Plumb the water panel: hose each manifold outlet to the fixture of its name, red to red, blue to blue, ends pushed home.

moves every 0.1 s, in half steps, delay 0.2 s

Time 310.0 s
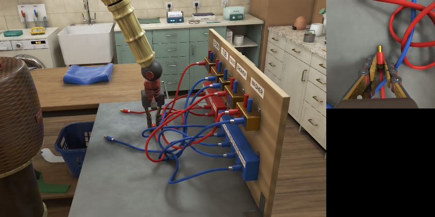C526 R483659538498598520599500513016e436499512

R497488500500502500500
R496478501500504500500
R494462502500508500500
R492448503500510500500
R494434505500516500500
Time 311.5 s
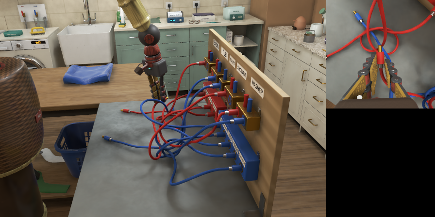C526 R495626541512598513560503420016e428472514

R573496522504560499500
R571506526504546499500
R568514528504532499500
R561522529506520498500
R549526527506514498500
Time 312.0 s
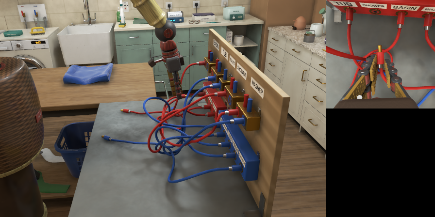C526 R514627548517598509515506401016e434482519

R536526523503510498500
R526522517
R517516512
R509510505502502499500
R503502500
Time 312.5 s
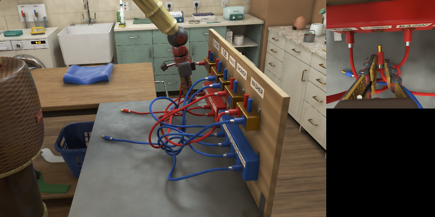C526 R524634554518598509508508401016e438494522

hold
hold
hold
hold
R508494501500502497500
R518490501
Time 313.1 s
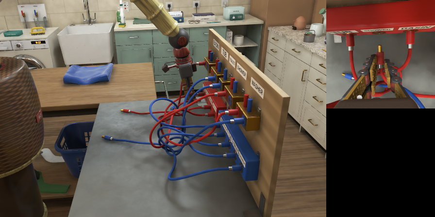C526 R525635554518598510507508401016e439495522

R523486500500502497500
R522488498
R517494499
R510502500502500499500
R508508501
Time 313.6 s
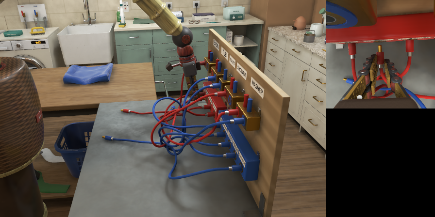C526 R531634555520598509506508401016e440497522

R510504500
R507500499
R507496499
R507496499
R509496498
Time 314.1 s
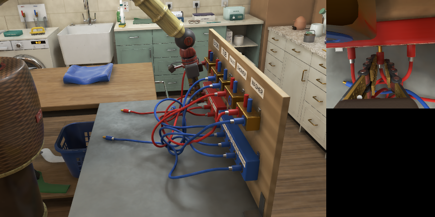C526 R532636555520598510506509401016e441501522

R504496499
R504496499
hold
hold
R510496500505500496500
R516496500509500495500
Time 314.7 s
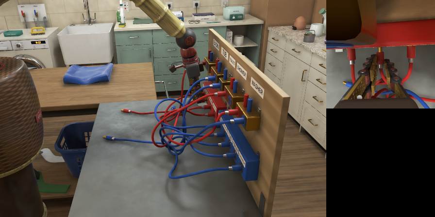C526 R533636555520598510506509401016e441502522

R523496500515500496500
R532494498518502496500
R533494497523502497500
R534494498523502494500
R536494500507504492500
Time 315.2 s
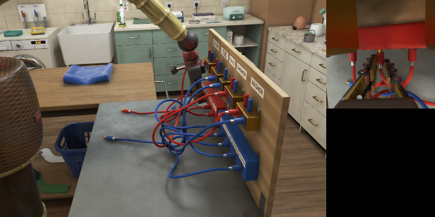C526 R534636555518596523507522403016e443504517

R534494504484506490500
R533494507467504487500
R532494508465502487500
hold
R530494502503500490500
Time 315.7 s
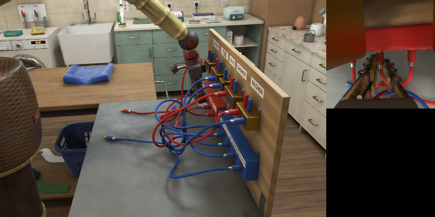C526 R535636555520598507506506400016e442507523

R530494497524500492500
R530494497535502493500
R529494495533502494500
R528494496521504494500
R526492500495506491500
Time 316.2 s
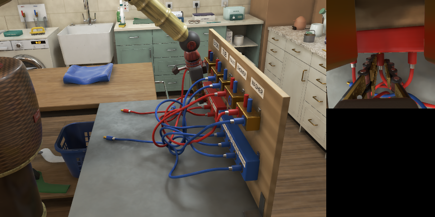C526 R536636555519595525508524403016e444506516

R525492506474506490500
R525492509463504488500
R523492507466502489500
R521490504477500490500
R516490500489500493500
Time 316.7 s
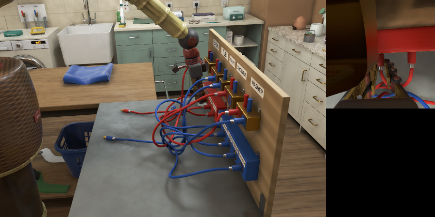C526 R536636556521598503506502400016e442507524

R509490498496500495500
R503492498499500498500
hold
hold
R510490497508500497500
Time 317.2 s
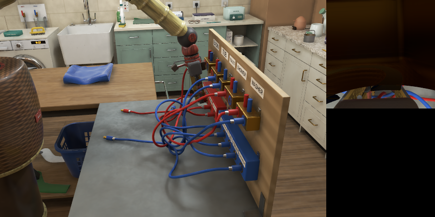C526 R536636556521598498506497400016e441506526

R516492498518500496500
R522492496529500495500
R528492496533502494500
R528492496533502494500
R529492498526504495500
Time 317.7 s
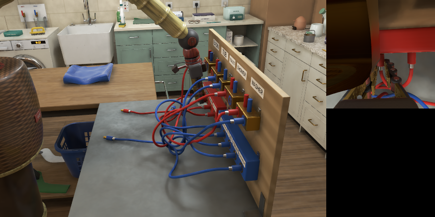C526 R536636555520597516508515401016e443505519

R528492501502504493500
R528492503475504491500
R526492507461504490500
R526490507465502487500
R521490504479500489500
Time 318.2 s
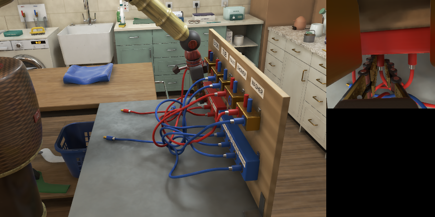C526 R536636556520598508506507400016e443507522

R517490502492500493500
R509490498499500496500
R502492499500500497500
R500492497
hold
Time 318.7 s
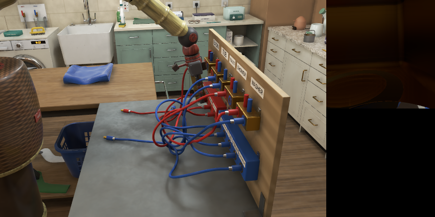C526 R537636556521598498506497400016e442507526

hold
R508490497508500497500
R513492497518500496500
R520492497528500496500
R525492496533502494500
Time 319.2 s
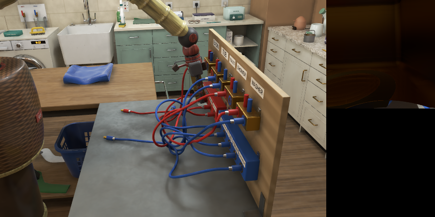C526 R537636556520598504507502400016e442506524

R526492497533502494500
R526492497526504495500
R526492500502506493500
R524492504475506491500
R525492509461504490500
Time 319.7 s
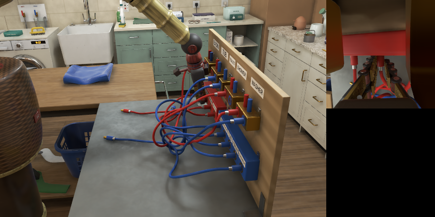C526 R537636555519595525507524403016e444506516

R523492507465500487500
R519490505480500490500
R516490500492500493500
R507490499498500497500
R500492497499500498500
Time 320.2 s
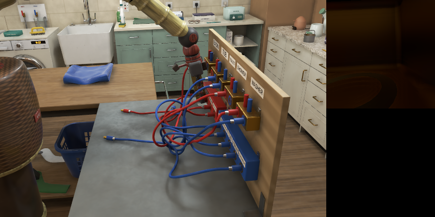C526 R537636556521598499506498400016e442508526

R499492498
hold
hold
R506492498508500497500
R510492497518500496500
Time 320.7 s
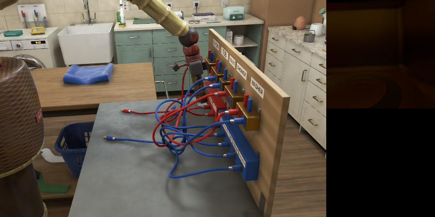C526 R537636556521598498506497400016e442506526

R518492496529500495500
R522492496533502494500
R523492497532502495500
R524492499525504496500
R524492502502504493500
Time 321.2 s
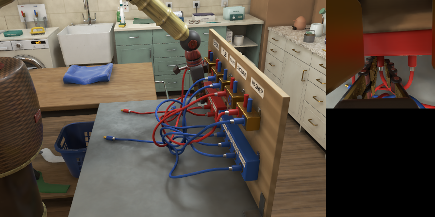C526 R537636555520596522508520402016e444506517

R524492504475504491500
R523492507461504490500
R522492508463502488500
R519492505477502490500
R514492502491500495500
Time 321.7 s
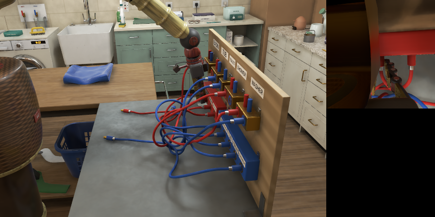C526 R537636556521598502506501400016e443508525

R507492499
R502492499500500497500
R499492498
hold
hold
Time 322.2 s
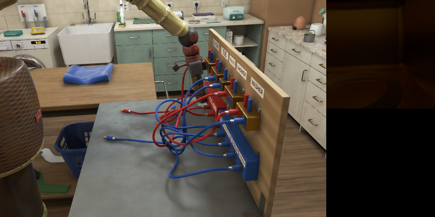C526 R537636556521598498506497400016e442507526

R499492498500500500515
hold
hold
hold
hold
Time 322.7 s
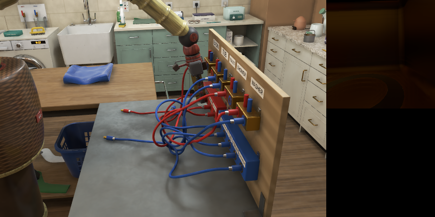C526 R537636556521598498507497400017e442506526

hold
hold
hold
hold
hold
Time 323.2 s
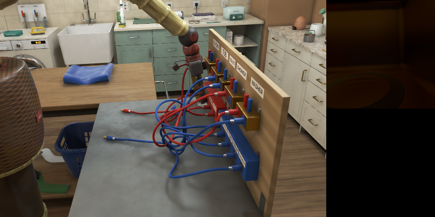C526 R537636556521598498507496400030e441506527

R499486498
R499476498
R496462498
R496450498
R493436498
R490424497
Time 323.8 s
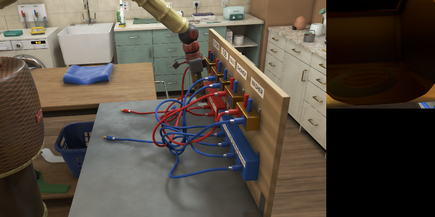C526 R537631556521598498507497400031e440501526

R490412497
R490406497
R489404499501498502500
R487406503501494502500
R482414509500486503500
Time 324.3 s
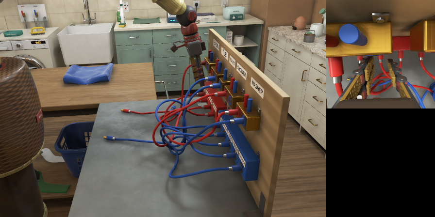C526 R535610556522598498507497400031e435484525

R475422520499476506500
R464438528501462507500
R458450538499448508500
R447468546497436510500
R445478556496426511500
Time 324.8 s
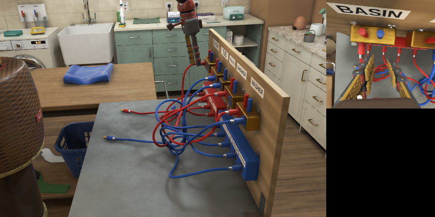C526 R529591561518598503529498404031e429471524

R440496560493422511500
R442506558493422511500
R444522552493428508500
R450534547495434507503
R454552539494444505500
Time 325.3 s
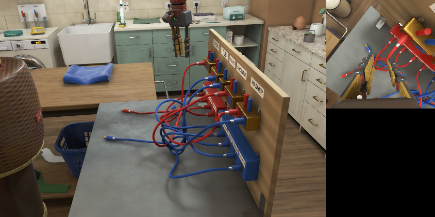C526 R515589577506600506582498443031e426472531

R463562534492452503500
R470570526494460502500
R476568521498470501500
R480560513498478501500
R485548510498482501500
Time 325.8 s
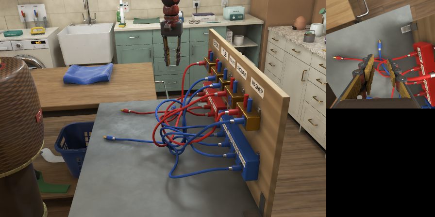C526 R506605587501600501599500485034e427482540

R489534506499488498500
R491522502500492497500
R494508499
hold
hold
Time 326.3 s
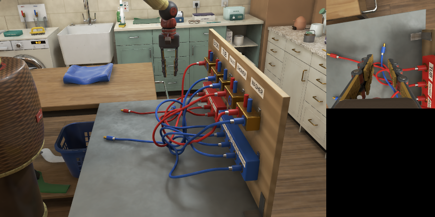C526 R503617589501600500600499498034e427487543

hold
hold
R498508494503504500500
R498524491506506501497
R499548483510512500500
R501566479514516499496
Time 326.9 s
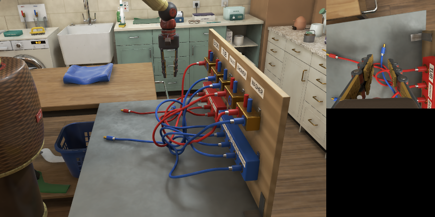C526 R503618589501600501600499496034e428489542

R502586473517520499500
R503594472519522498500
R503594478518520496500
R502590483513518495500
R502578493511512494500
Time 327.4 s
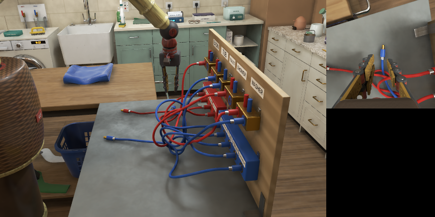C526 R504639584502599514598501480030e434500537

R500566500508506497500
R500548503
R500532503
R500516503
R497508500
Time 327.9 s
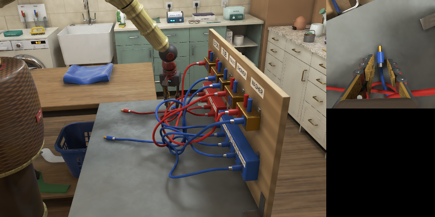C526 R505657583506598520596500473030e436513537

hold
hold
R498500497500500500470
Re508510507
hold
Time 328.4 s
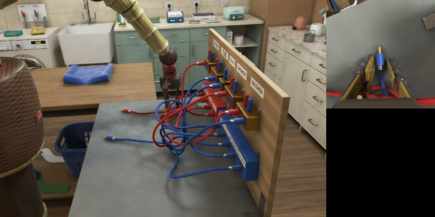C526 R506659584506598520596500473030e436514537

hold
hold
R499498498
hold
hold
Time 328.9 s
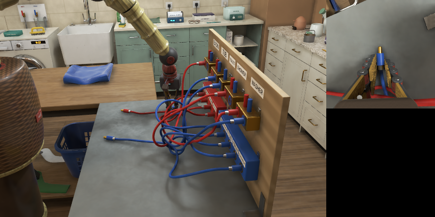C526 R505659584505598520596500473017e437514537

hold
hold
hold
hold
R497492500
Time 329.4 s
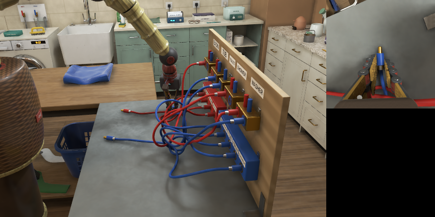C526 R506659584506598520596500473016e437514537

R498486504500502500500
R497474510
R497464512500502500500
R493454513500504500500
R490444513500510500500
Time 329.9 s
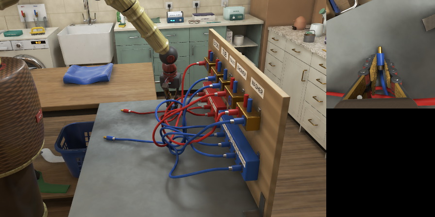C526 R506657585506598520596500472016e436511538

R489430511500514500500
R487422505500520500500
R486416495498528501500
R483412485498534501500
R482410474498540501500
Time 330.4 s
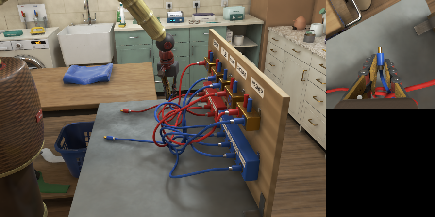C526 R503641588509598519592499460016e431495539

R479410463498546501500
R481412454497552502500
R487414444497554502500
R495418438498556501500
R503424432498556501500
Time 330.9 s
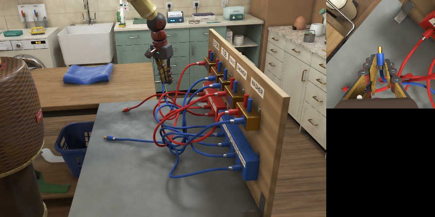C526 R499619580515598513568499427016e423472534

R511432430498552501500
R521440433500548500500
R534452443500540497500
R544462453501534494500
R551472465501528492500
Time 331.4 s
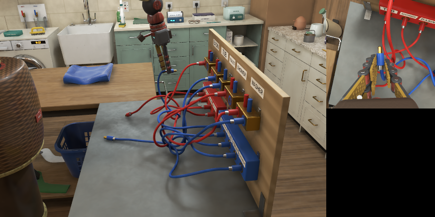C526 R502602563519598506528500404016e419460525

R557482476500522490500
R556490487500514490500
R552496498500508490500
R543498500501504492500
R533498500501502494500
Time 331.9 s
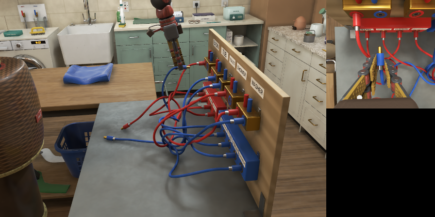C526 R516597557527596502509500400016e423464523

R522496498
R512498499
R506496498
hold
hold
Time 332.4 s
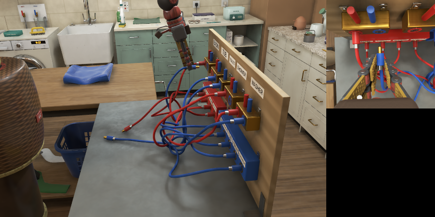C526 R524598558530595502507500400016e425467524

hold
hold
hold
R509494498
R520490500502502499500
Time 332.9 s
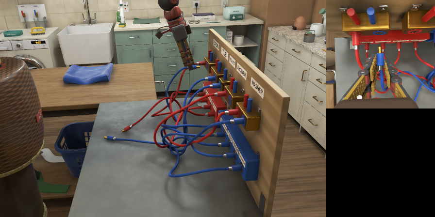C526 R524598558530595502507500400016e425467524

R526488500
R524488502500502497500
R517494499
R512500499
R509502498
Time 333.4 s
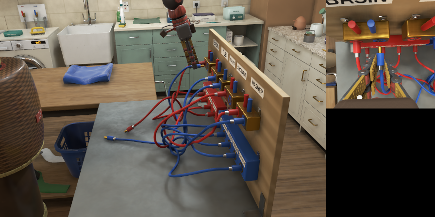C526 R530597558531595502506500400016e428470524

R509502498
R507500499
R506498498
R504494499
hold
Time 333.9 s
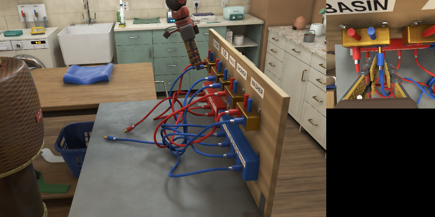C526 R532598558531595502506500400016e429473524

hold
hold
hold
R506494498509500498500
R516494498513500497500
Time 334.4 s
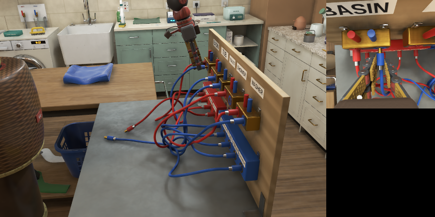C526 R533598558531595501506500400016e430473524

R523494497518498496500
R526494497519500495500
R523494497520500497500
R524494499516500498500
R521494501495500497500
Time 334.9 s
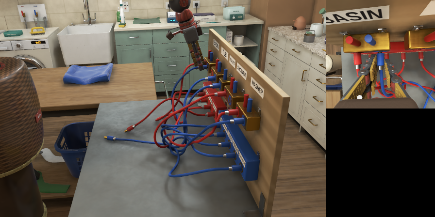C526 R535599558531594514506513401016e432474519

R515494503473500495500
R515494506461502492500
R515494506463500491500
R515494503468500492500
R517494502477498493500
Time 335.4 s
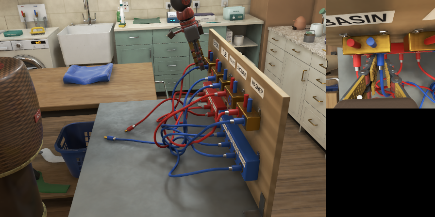C526 R536599559531595497505495400016e432479527

R516494498502498496500
R516494495526498497500
R515494493540498499500
R515494493539500498500
R515492496530502497500
